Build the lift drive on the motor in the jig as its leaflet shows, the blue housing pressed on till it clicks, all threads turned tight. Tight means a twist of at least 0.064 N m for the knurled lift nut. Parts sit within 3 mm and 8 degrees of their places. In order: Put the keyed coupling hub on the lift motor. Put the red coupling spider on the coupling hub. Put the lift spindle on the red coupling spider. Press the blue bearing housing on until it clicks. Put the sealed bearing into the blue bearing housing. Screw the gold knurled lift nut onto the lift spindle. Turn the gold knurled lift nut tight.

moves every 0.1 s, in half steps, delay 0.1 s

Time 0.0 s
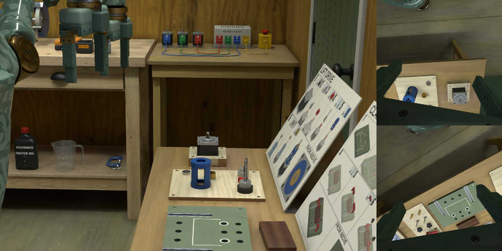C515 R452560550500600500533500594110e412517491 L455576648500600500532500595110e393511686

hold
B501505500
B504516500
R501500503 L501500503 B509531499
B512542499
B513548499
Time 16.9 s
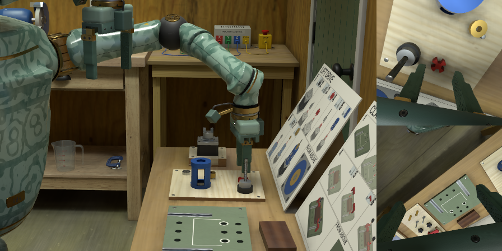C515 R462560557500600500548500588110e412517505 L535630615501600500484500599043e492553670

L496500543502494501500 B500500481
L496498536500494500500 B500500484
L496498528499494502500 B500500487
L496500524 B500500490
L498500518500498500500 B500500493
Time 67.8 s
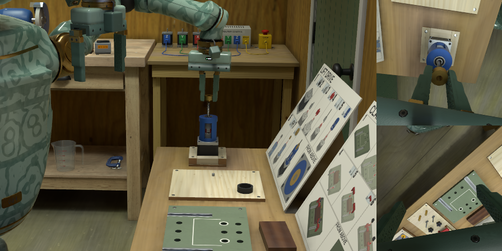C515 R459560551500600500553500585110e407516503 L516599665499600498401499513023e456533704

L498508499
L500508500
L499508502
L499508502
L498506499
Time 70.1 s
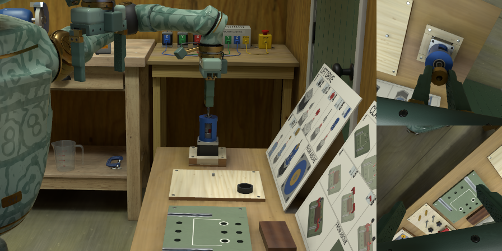C515 R459560551500600500553500585110e407516503 L516602665499600499522501598023e458550709

L499502497498616499500e502526504
L498502499498616499500
L498502499498616499500
L499502497497616501500
L499502497497616501500
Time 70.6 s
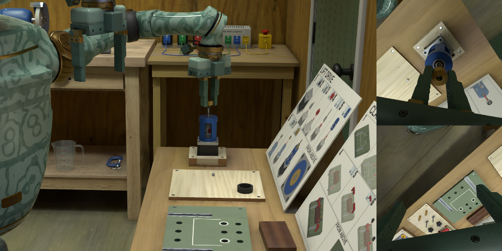C515 R459560551500600500553500585110e407516503 L516602665499600499592501539023e459555709

L499502497498614499500
L498502499497614498500
L498502499497616498500e498514503
L498502499497614501500
L499502497498614499500
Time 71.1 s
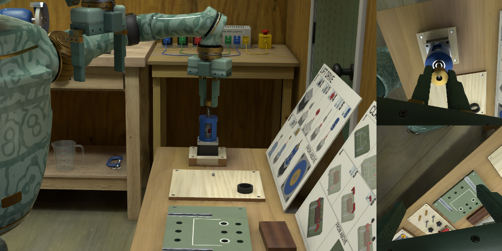C515 R459560551500600500553500585110e407516503 L516602665500600498581499442023e459558710

L498502499498616499500
L498502499498616499500
L498502499498616499500
L498502499498616499500
L498502499498616499500
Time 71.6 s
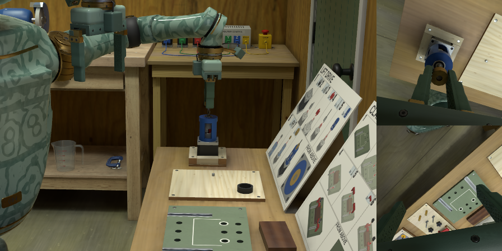C515 R459560551500600500553500585110e407516503 L516603665500600498490498400023e459558710

L498502499498612499500
L500502500500592500500
L500502500500568500500
L500502500500536500500
L498500499500514500500
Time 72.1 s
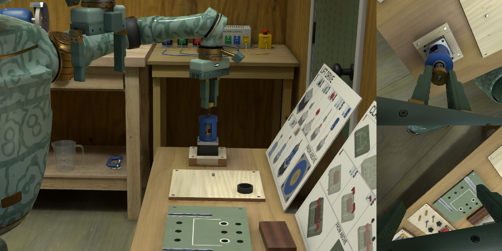C515 R459560551500600500553500585110e407516503 L516603665500600499427499432023e460559710

hold
hold
L500500500499500502511
hold
hold
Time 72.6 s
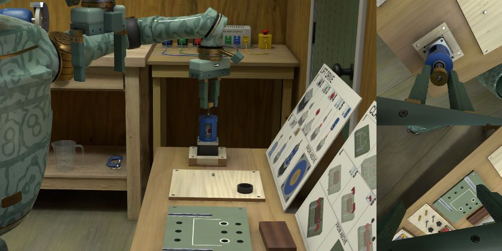C515 R459560551500600500553500585110e406516503 L516603664499600498426498432034e460559709

hold
L498500499501496498500
L498500499501476498500
L499498502500452500500
L499498502500424500500e499504502
L499500502500402500500
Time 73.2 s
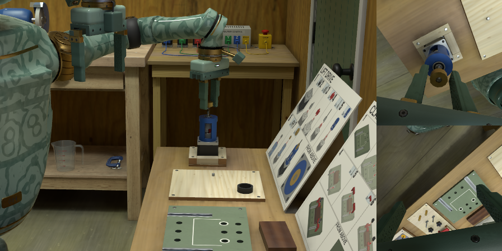C515 R459560551500600500553500585110e407516503 L516603665499600498444498417034e460559710

L498500499502390501500
L498498499501388503500
L498498499501390503500
L499498502502388501500
L499500502502388501500
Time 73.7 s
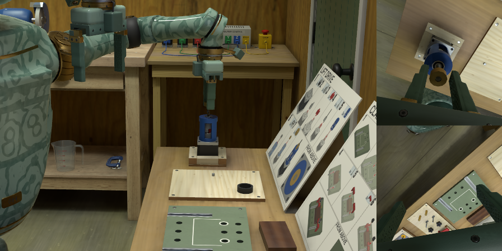C515 R459560551500600500553500585110e407516503 L516603664499600498538499407034e460558710

L500500500502388501500
L500500500502388501500
L500498500502388501500e500498500
L497498501502388501500
L498498499500388500500
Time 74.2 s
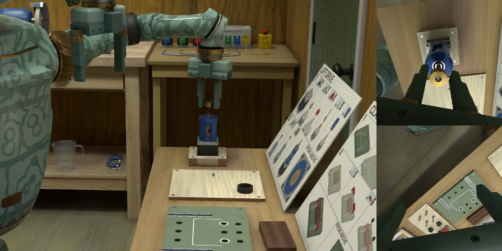C515 R459560551500600500553500585110e406516503 L516603665499600498600501493034e459556710

L500500500502388501500
L500500500502388501500
L499500502502388501500e497492501
L497498501500388500500
L497498501499386502500
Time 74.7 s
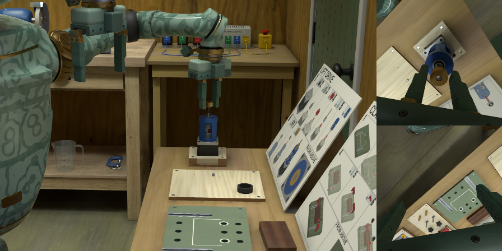C515 R459560551500600500553500585110e407516503 L516603665500600498559501580034e459553709

L500498500501388503500
L500498500502388501500
L500500500502390501500e497482498
L497498501500388500500
L499498502500388500500
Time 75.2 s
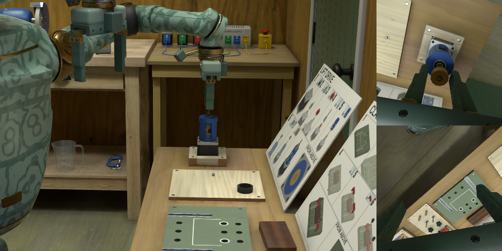C515 R459560551500600500553500585110e407516503 L516603664499600498464501593034e458548709

L499498502502388501500e496466492
L500498500501392503500
L500498500499410502500
L499498502500436500500e494474494
L497498501500464500500
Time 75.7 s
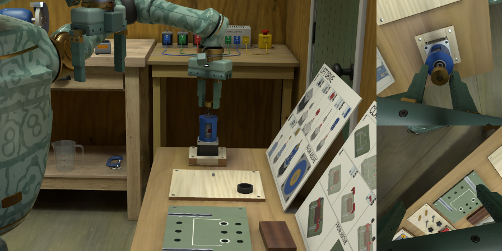C515 R459560551500600500553500585110e407516503 L516603665499600498408500539034e457539706

L498500499500486500500
hold
L500500500500502500467
hold
hold
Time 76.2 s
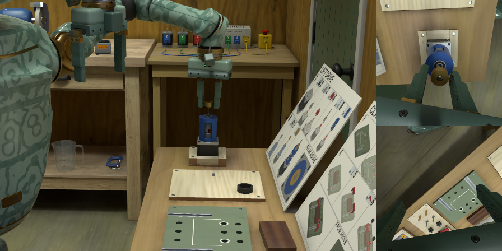C515 R459560551500600500553500585110e407516503 L516603664499600498404500529034e457538706

hold
hold
hold
hold
hold
L497498501500502500500
